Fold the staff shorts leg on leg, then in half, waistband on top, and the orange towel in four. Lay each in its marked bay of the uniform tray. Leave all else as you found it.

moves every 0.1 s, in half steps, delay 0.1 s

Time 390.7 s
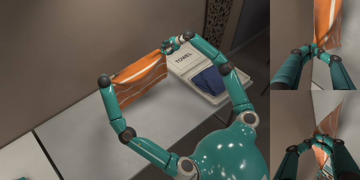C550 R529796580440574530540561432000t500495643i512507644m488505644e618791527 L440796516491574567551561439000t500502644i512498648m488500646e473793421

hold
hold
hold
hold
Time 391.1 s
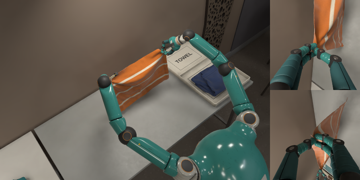C550 R529796580440574530540561432000t500495643i512507644m488505644e618791527 L440796516491574567551561439000t500502644i512498648m488500646e473793421

hold
hold
hold
hold
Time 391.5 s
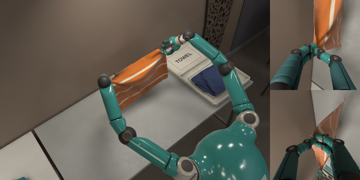C550 R529796580440574530540561432000t500495643i512507644m488505644e618791527 L440796516491574567551561439000t500502644i512498648m488500646e473793421

hold
hold
hold
hold
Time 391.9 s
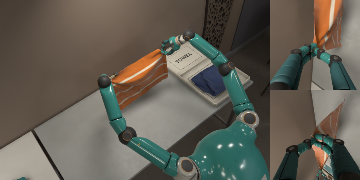C550 R529796580440574530540561432000t500495643i512507644m488505644e618791527 L440796516491574567551561439000t500502644i512498648m488500646e473793421

hold
hold
hold
hold
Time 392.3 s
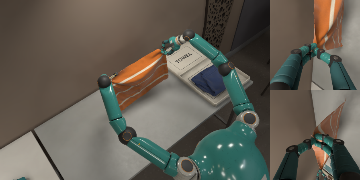C550 R529796580440574530540561432000t500495643i512507644m488505644e618791527 L440796516491574567551561439000t500502644i512498648m488500646e473793421

hold
R507514499496498501500e512502505 L498516491500502494500
R519528494492498499500 L498532483496504490500
R528536478489498496500 L509540468494502490500
R534534457489498494500 L530534455492502491500
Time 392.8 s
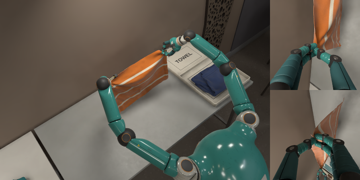C550 R532800578440575527541558430000t500495643i512507644m488505644e623793529 L440801514495575566553558438000t500502644i512498648m488500646e470796417

R540530446489500494500 L539530444491500492500
R542524442489500494500 L542522442491500492500
R540522443491500492500 L542520442491502492500
R540522443491498492500e548500500 L540522443491502492500e485504447
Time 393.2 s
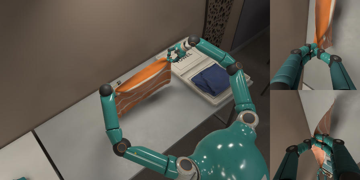C550 R540806567443579521543551426000t500495643i512507644m488505644e635796531 L449807502499579561556551434000t500502644i512498648m488500646e465800403

R539528444488498492500 L539526444488500492500e491500447
R539532447488500492500 L539530444488500492500
R537536448488500492500 L537534446489502491500
R536536447488498492500 L534538448489502491500
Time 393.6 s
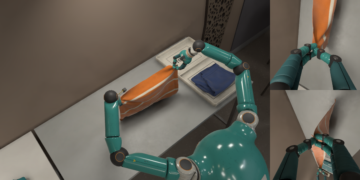C550 R549813555447584515546543422000t500495643i512507644m488505644e645798531 L457813490503584554558543431000t500502644i512498647m488501646e463801392

R536540450489498491500 L536540450489500491500
R534542451489500491500 L536540450488500492500
R534542451488500492500e537504494 L534542451488500492500
R534544451488500492500 L533544452489502491500
